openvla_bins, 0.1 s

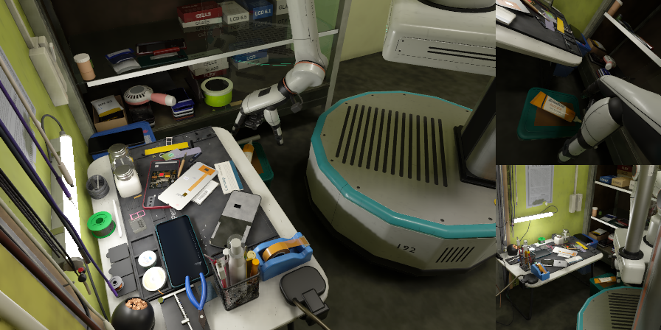R 28 -94 1071, -3 70 72, -97 -18 14, 98, tips 22 -14 176, 22 147 177, 8 63 113, -15 56 105, -31 53 101. Camera 899, -1 -72 -70

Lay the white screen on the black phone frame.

128 128 128 128 128 128 184 128 128 128 128 128 128 128 130 124 128 128 128 128 128 128
